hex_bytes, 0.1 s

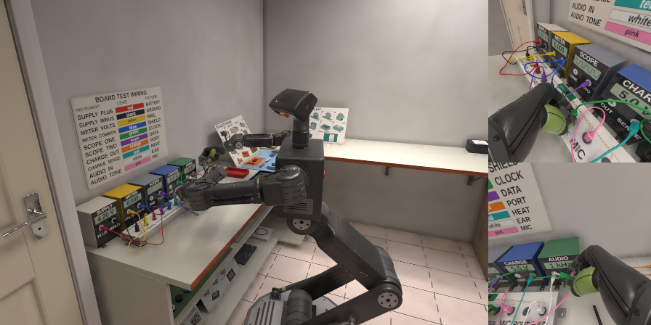R -237 525 1561, -54 65 -54, -77 -11 63, 1, tips 16 36 125, 16 58 125, 6 45 62, -10 43 56, -22 42 50. L -304 607 1323, -48 69 54, 72 -4 70, 0, tips 14 -36 124, 17 -56 125, 7 -45 63, -10 -43 56, -22 -42 51. Base. Camera 665, -1 32 95, 100 2 0

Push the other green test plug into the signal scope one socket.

800800800800800800FFF8008008008008008008008008008008008008008008007FD80980B800800800FEE800800800800800800800800800800800800800800800800800800
